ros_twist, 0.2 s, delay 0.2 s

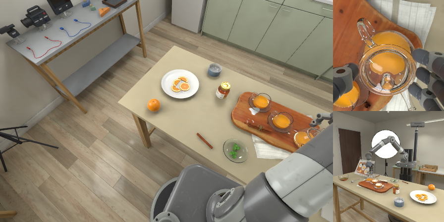R 586 -325 127, -1 -1 -100, -90 -45 2, 87, tips 0 -58 176, 30 43 178, 0 52 178, -30 45 178. Base. Head 28 60. Camera -1 188 828, 45 24 -86, 47 -88 0

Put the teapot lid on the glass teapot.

twist: {linear: {x: 0.000, y: 0.000, z: 0.000}, angular: {x: 0.00, y: 0.00, z: 0.00}}
gripper: {position: 0.087}
thumb: {thumb_x: 0.000, thumb_y: -0.035, thumb_z: 0.000}
index: {index_x: 0.000, index_y: 0.010, index_z: 0.000}
middle: {middle_x: 0.000, middle_y: 0.035, middle_z: 0.000}
ring: {ring_x: 0.000, ring_y: 0.020, ring_z: 0.000}
cmd_vel: {linear: {x: 0.000, y: 0.000}, angular: {z: 0.00}}
head: {pan: 0.00, tilt: 0.00}
